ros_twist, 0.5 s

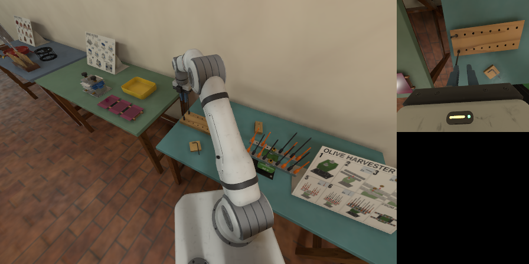R 724 144 224, 0 -1 -100, -60 -80 1, 18. Base. Camera -1 142 807, 61 -7 -79, -12 -99 0

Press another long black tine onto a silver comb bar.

twist: {linear: {x: 0.018, y: 0.023, z: -0.006}, angular: {x: 0.00, y: 0.00, z: 0.00}}
gripper: {position: 0.018}
cmd_vel: {linear: {x: 0.000, y: 0.000}, angular: {z: 0.000}}
